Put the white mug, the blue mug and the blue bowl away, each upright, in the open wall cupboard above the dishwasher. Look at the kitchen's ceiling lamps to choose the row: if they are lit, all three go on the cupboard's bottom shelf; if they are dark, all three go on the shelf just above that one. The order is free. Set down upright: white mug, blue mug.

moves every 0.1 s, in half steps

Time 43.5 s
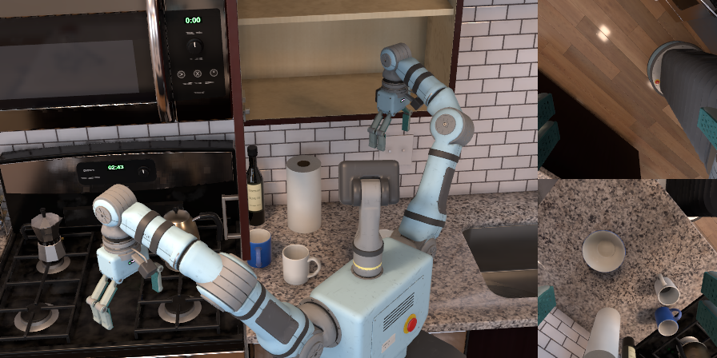C530 R574738704500600500433500426120e601707657 L427738540500600500567500574120e476707518

hold
L496494499503498503500
L483470498515494519500
L461424491537486545500
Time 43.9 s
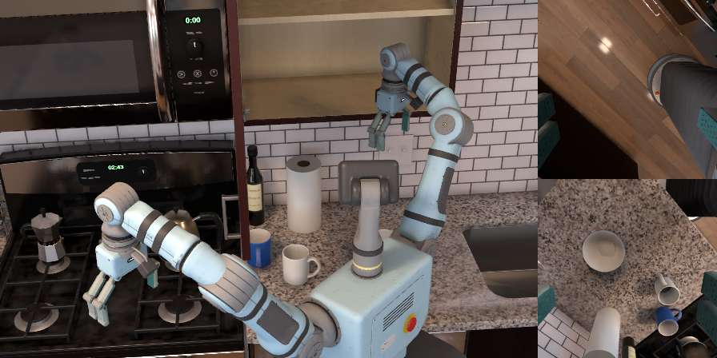C530 R573738704500600500433500426120e601707657 L424733540489599508564501577120e477707517

L448364469560476572500
L455308428577466591500
L481260373590458604500
L525248314597454609500
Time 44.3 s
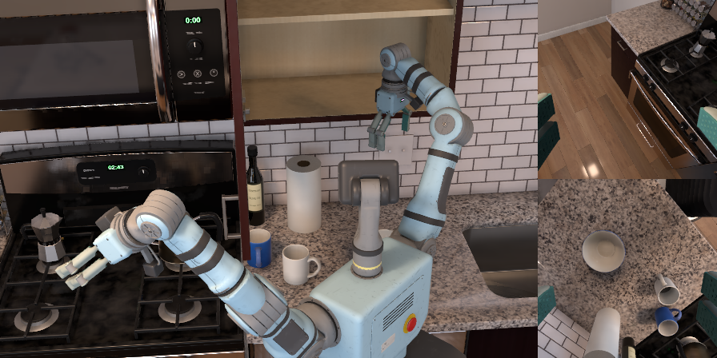C530 R574738704500600500433500426120e601707658 L417690521427552545545488588120e489709505

L572272268596454605500
L601326253589456590500
L599392288569464568500
L571442354547474544500
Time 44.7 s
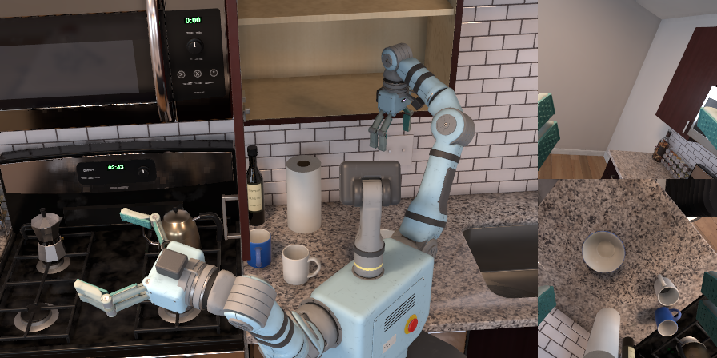C530 R574738703500600500433500426120e601707658 L438658474407478530537460584120e502718492

L533474429524486523500
L506490480
hold
hold
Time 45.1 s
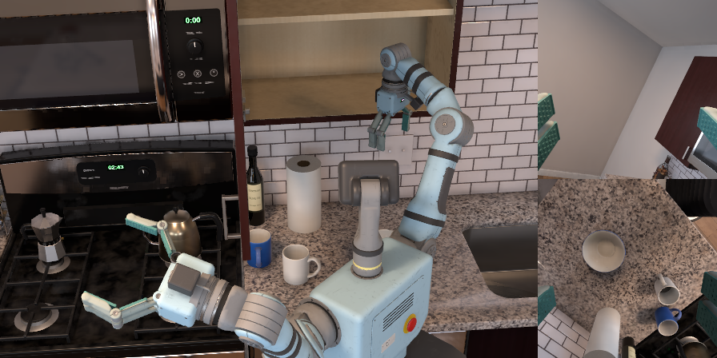C530 R573738704500600500433500426120e601707658 L440656469408471525536457583120e504721489

hold
hold
hold
L501498496
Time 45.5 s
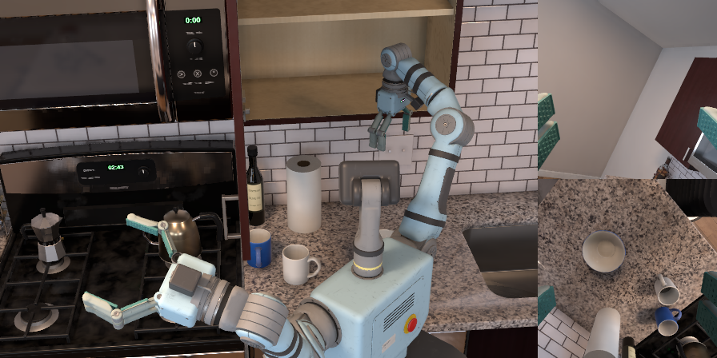C530 R574738703500600500433500426120e601707657 L440656468408470525536457583120e504721489

L501498498
hold
hold
hold
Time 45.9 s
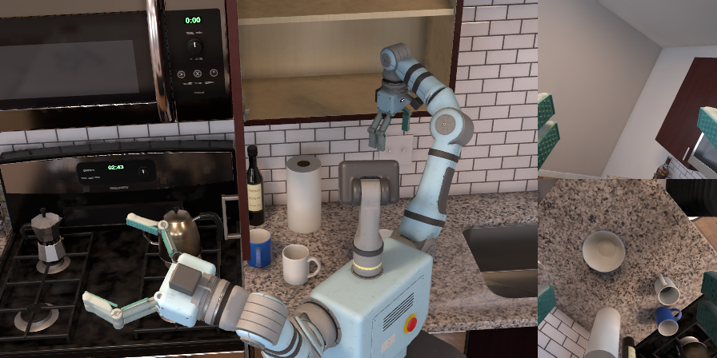C530 R574738704500600500433500426120e601707657 L440656468408470525536457583120e503720490

R502498500
R500488500e500490500 L500490500e501492498
R500474500e500474500 L500474500e501476498
R500458500e500458500 L500458500e495452505
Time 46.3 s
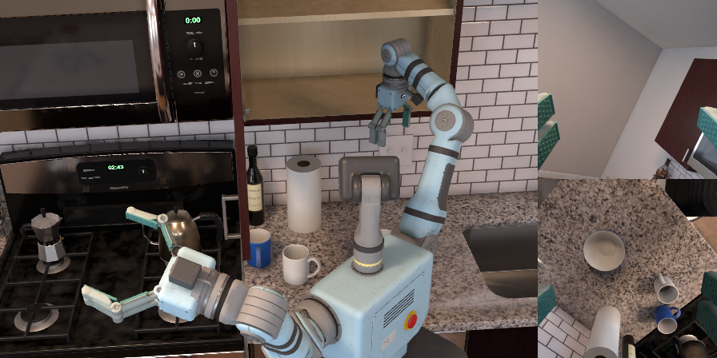C530 R574733704500600500433500426120e601704657 L440652468408470525536457583120e504718490

R500450500e496454499 L500448498e481430525
R500450500e494454499 L500446498e479430525
R499454502e498456500 L498450500e491444512
R498458500e500456500 L498456500e500456500
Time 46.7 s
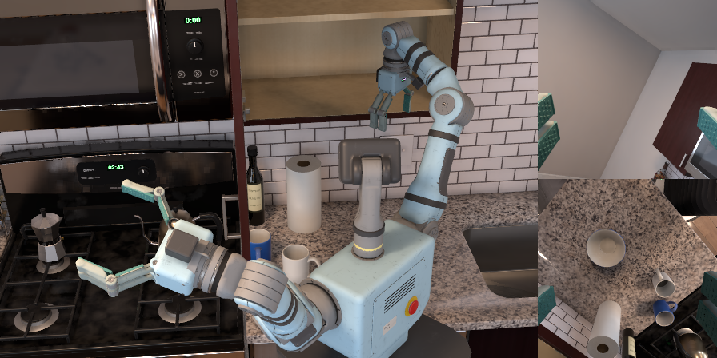C530 R574722704500600500433500426120e600694657 L440641469408470525536457583120e500704494

R500460500e502458500 L500458498e505462495
R502466500e506460501 L501466496e518480479
R502478500e510468500 L501478496e523498468
hold
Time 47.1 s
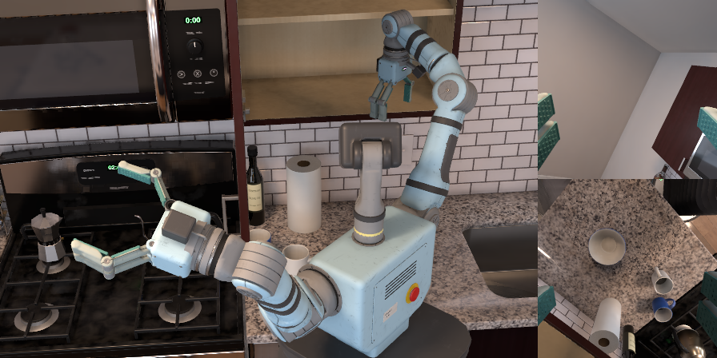C530 R574716704500600500433500426120e601686658 L440635468408470524536457583120e503699490

hold
R500500500 L501502504
hold
hold
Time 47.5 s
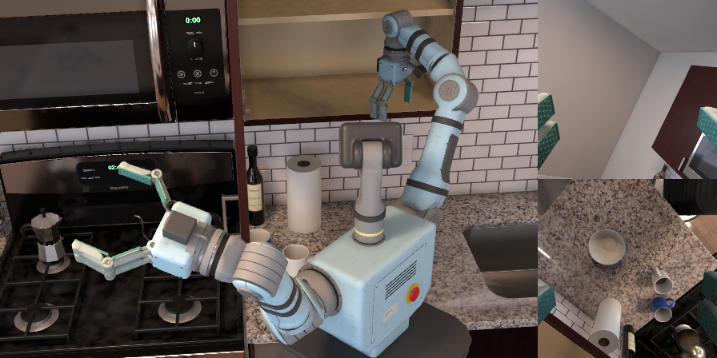C530 R574716704500600500433500426120e601686657 L440635468408470524536457583120e504700489

R500502500
R503516503498500499500
R504544509490500494500
R505582513483500490500
